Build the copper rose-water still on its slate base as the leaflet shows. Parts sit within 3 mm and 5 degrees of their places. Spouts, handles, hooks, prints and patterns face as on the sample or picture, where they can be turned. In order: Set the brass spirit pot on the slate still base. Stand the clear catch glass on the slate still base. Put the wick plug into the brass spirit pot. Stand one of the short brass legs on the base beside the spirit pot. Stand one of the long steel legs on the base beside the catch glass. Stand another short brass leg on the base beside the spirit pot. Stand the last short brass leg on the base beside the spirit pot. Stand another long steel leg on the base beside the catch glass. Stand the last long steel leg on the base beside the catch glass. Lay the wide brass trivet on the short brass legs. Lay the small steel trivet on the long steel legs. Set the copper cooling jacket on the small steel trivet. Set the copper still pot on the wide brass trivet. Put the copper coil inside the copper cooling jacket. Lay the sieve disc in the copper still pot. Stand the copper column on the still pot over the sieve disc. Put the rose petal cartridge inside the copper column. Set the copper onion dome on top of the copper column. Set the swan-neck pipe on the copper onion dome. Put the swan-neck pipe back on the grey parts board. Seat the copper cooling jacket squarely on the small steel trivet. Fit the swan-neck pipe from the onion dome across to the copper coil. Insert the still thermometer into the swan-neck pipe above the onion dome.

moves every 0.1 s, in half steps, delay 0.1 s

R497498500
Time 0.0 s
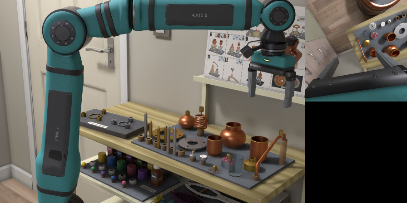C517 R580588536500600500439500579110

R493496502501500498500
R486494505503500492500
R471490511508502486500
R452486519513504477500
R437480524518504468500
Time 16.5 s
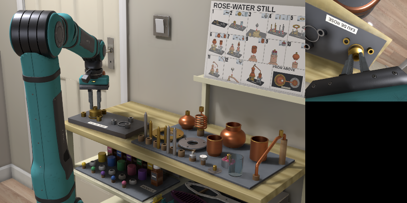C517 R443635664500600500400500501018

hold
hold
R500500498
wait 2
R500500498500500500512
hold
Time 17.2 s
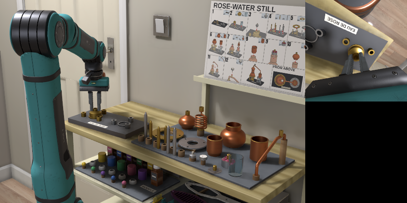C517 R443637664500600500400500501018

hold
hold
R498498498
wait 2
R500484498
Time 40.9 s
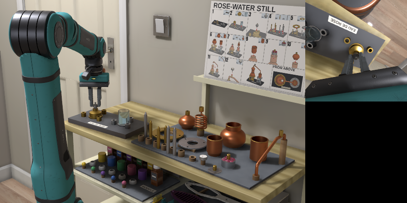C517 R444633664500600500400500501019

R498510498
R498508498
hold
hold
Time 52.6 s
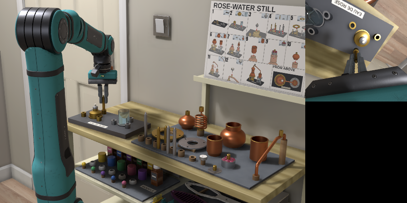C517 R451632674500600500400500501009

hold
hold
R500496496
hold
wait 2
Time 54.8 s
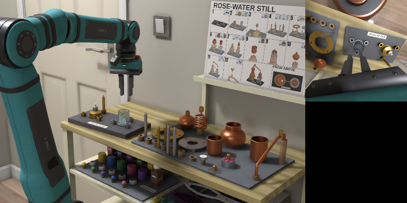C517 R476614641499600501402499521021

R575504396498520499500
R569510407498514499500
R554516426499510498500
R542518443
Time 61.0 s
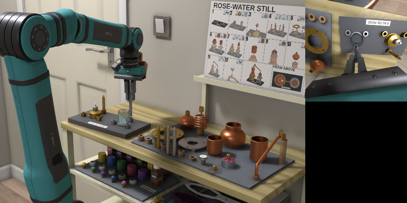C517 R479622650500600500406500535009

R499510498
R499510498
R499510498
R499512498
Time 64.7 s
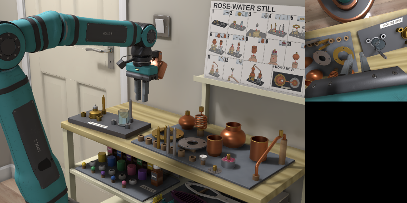C517 R491615623499600500427499568021

R541506411499546499500
R540510411498546499500
R539512412500546497500
R538518413499542497500
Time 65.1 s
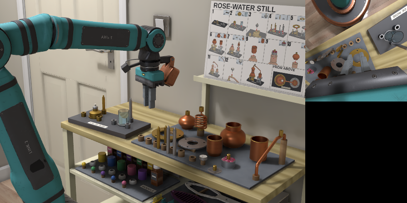C517 R498616608499600500448499585021

R536522417499534497500
R530528430498524499500
R522532449498514499500
R512528468
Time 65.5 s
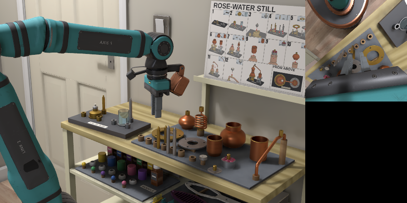C517 R504620595500600500465499594021

R506524485
hold
hold
hold
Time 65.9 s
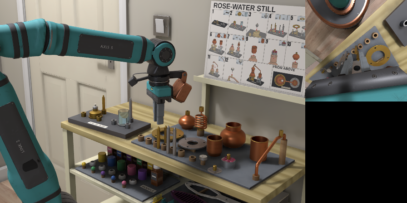C517 R505624593500600500466500594021

hold
R499508497500502500500
R499516497
R501530498
R500538500
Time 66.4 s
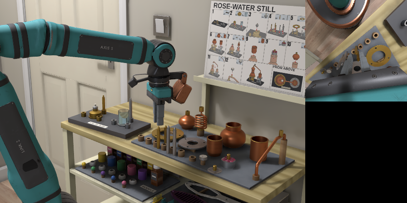C517 R505625593500600500467500594021

R498544499
R498542499
R498534499
R498524499
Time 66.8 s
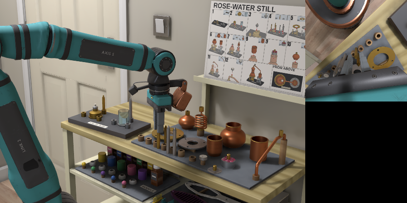C517 R506631593500600500467500594021

R498512499
hold
hold
R499500497500500500478
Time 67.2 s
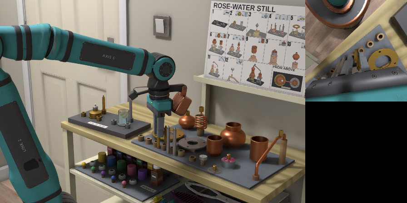C517 R505635593500600500467500594021

hold
hold
hold
hold
hold
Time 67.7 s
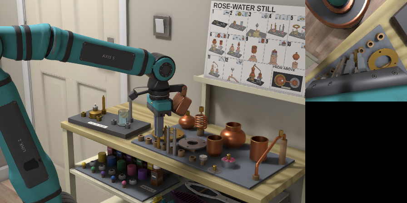C517 R505635593500600500467500594009

R498488499
R497476501
R492462506
R482454515
R460452537
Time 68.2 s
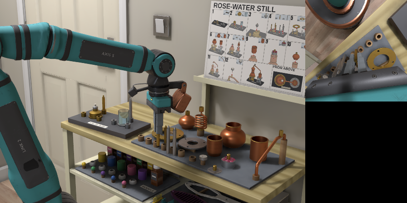C517 R505632593500600500467500594009

R436454560502500501500
R417460579
R405466590
R399472596
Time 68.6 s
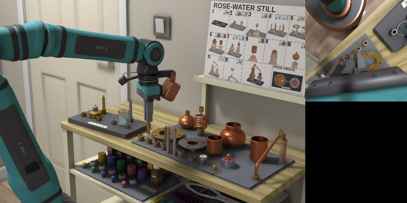C517 R497625601500600499467501594009

R398476598
R396480597
R397484600
R395486599
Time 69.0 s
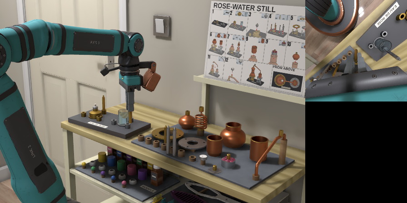C517 R478621619501600499467501594009

R395490601
R395492601
R395494601
R395496601
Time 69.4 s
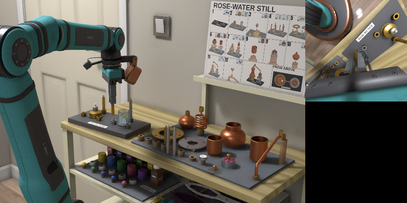C517 R462619636501600500467501594009

R395500601
R397502600
R399508596
R411512585
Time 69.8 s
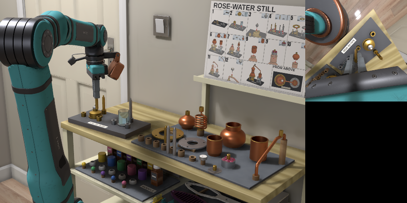C517 R447619650501600500467501594009

R424518573
R445522553
R463526534
R481524517502500501500
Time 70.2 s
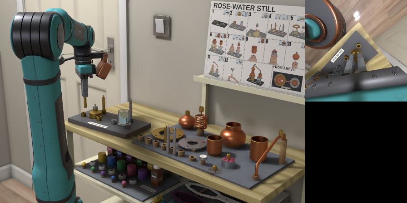C517 R433623664500600500467500594009

R492518506
R498510499
hold
hold
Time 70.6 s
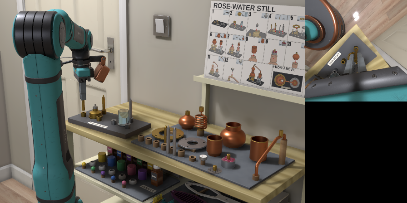C517 R431626666500600500467500594009

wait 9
R499500497
R499504497
R499506497499500502500
R499508497
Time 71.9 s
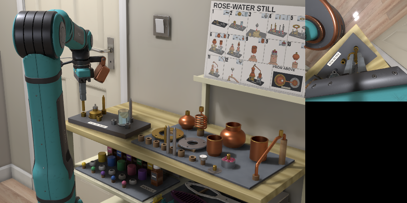C517 R431626666500600500467500594009

R499510497
R499510497
R499512497
R501512498
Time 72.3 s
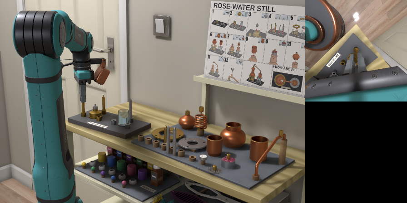C517 R431628666499600500467500594009

R501512498
R501510498
R499510497
R499510497
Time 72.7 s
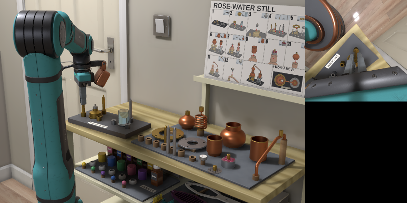C517 R431630666499600500467500594009

R499508497
hold
hold
R501500498500500500512
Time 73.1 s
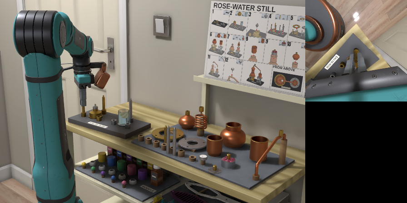C517 R431632666499600500467500594009

hold
hold
R499498497
hold
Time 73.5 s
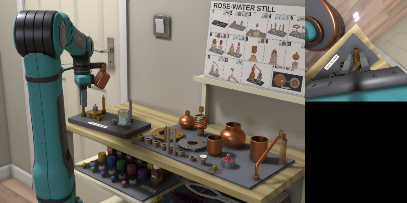C517 R431632666499600500467500594021

hold
hold
hold
hold
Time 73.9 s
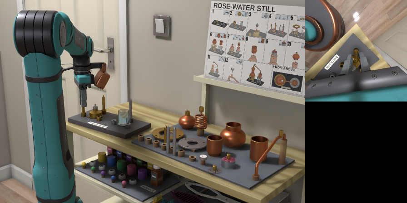C517 R431632666499600500467500594021

R499486497
R499472497
R499454497
R501446496
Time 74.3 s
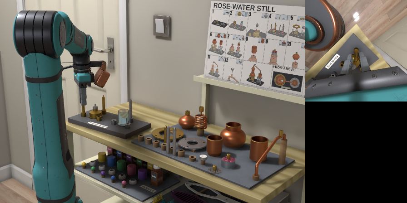C517 R431630666499600500467500594021

R510446491
R522450480
R544458458
R569464437
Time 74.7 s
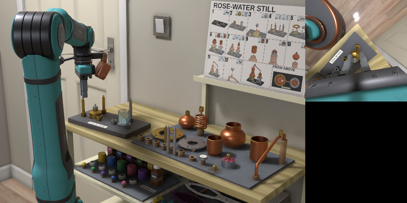C517 R433622664499600500467500594021

R588470419
R598474409
R603478407
R603482405
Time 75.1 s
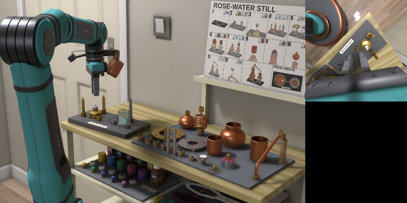C517 R448617651499600500467499594021

R605486406
R605488406499500497500
R605490406
R605492405
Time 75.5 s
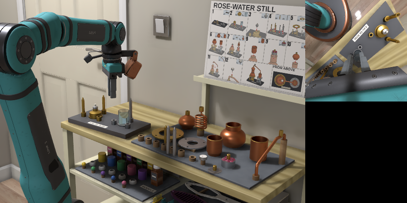C517 R465615636498600500467499594021

R605494405
R605498406
R606500404
R606504404
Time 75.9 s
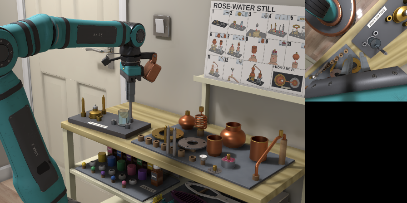C517 R483614621499600501467499594021

R606508404
R603514407
R596520413
R587526422
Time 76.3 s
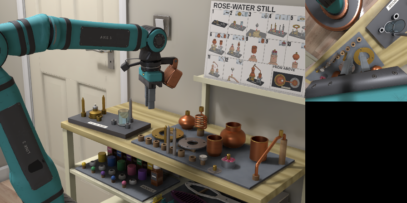C517 R500615605499600501467499594021

R565534440
R547538457499500497500
R526534475
R511526487
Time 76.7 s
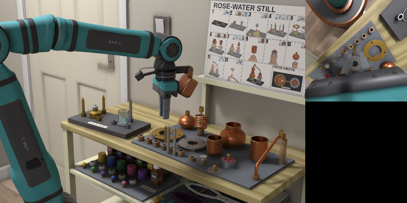C517 R511621596499600500467499594021

R501516496
hold
hold
hold
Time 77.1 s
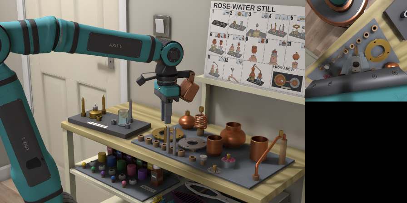C517 R512624595500600500467500594021

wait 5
R497506501
R497516501
R497530501
R500538500
R500544500
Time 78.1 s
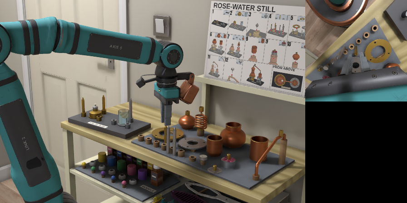C517 R511626595500600500467500594021

R498542499
R498534499
R498522499
R499512497
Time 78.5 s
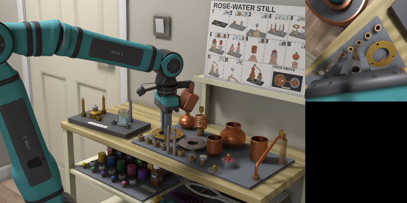C517 R512633596500600500467500594021

hold
hold
R498498499501500498478
hold
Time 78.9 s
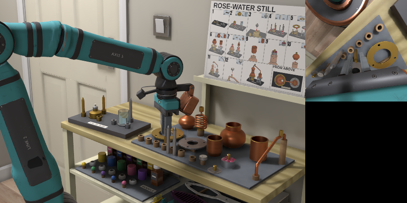C517 R512635595500600500467500594021

hold
hold
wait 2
R498486499
R493472502
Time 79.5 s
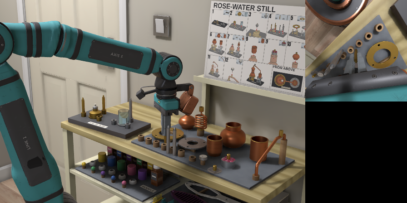C517 R512635595500600500467500594009

R478458514
R460448528
R434446549
R415446568
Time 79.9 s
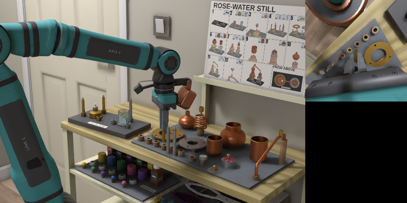C517 R509630597501600500467500594009

R399452581499500502500
R393456587
R390464591
R387470592
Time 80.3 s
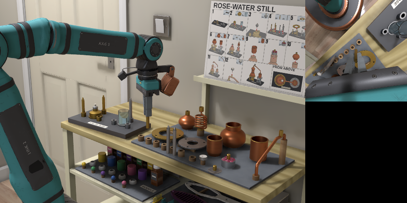C517 R494622610501600499467501594009

R387474594
R389480594
R388484596
R388492596
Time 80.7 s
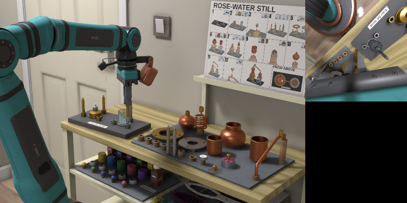C517 R476617625501600499467501594009

R389498599
R396508597
R409520589
R427532576
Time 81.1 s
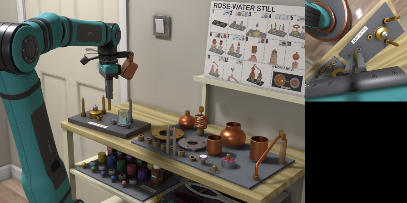C517 R460617639501600499467501594009

R451538555
R473540535
R490532518
R495524507
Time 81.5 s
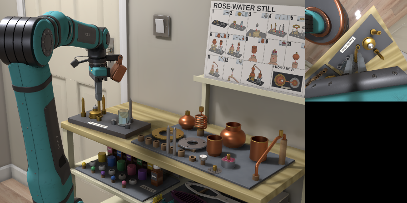C517 R449623652500600499467501594009

hold
hold
hold
hold
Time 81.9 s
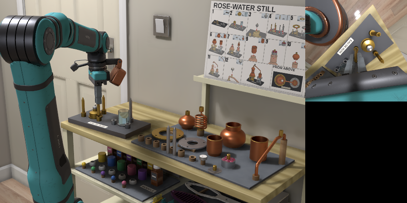C517 R448626653500600500467500594009

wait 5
R501500498
R501504498
R501508498
R499510497502500501500
R499510497
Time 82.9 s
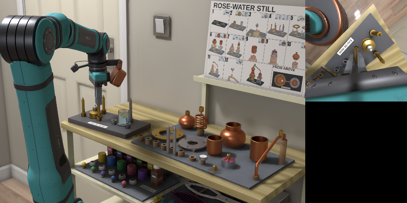C517 R448627653500600500467500594009

R498510499
R498510499
R498512499
R499512497
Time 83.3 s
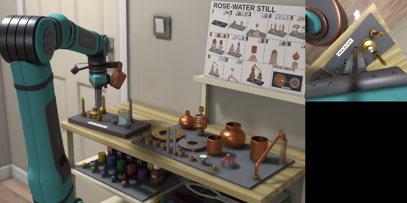C517 R448629653500600500467500594009

R499512497
R501510498
R501510498
R500508500
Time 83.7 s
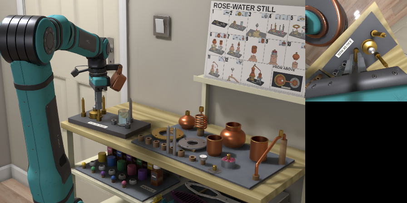C517 R448631653500600500467500594009

R498504499
hold
hold
R499498497
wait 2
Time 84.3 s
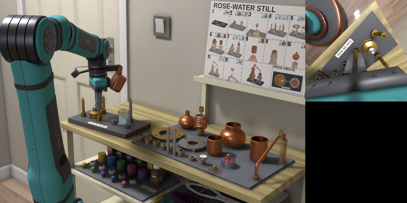C517 R448632653500600500467500594009

hold
R500498500500500500512
hold
hold
hold
